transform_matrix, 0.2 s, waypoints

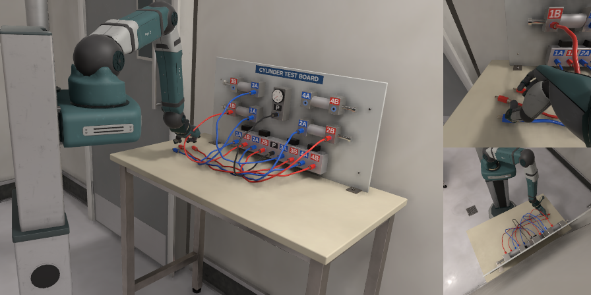R 466 476 890, -6 66 -75, 100 9 0, 16, tips 17 25 107, 17 69 108, 7 43 74. Base. Camera -115 -1030 1396, 42 85 -31, 90 -43 5
matrix: -0.064 0.996 -0.059 0.466 0.749 0.087 0.657 0.476 0.659 -0.002 -0.752 0.890; gripper: 0.016; thumb: 0.017 0.025 0.107; index: 0.017 0.069 0.108; middle: 0.007 0.043 0.074
base: 0.000 0.000 0.000

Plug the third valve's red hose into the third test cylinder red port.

matrix: -0.075 0.995 -0.059 0.473 0.755 0.096 0.648 0.484 0.651 0.004 -0.759 0.870; gripper: 0.012; thumb: 0.017 0.027 0.107; index: 0.018 0.064 0.108
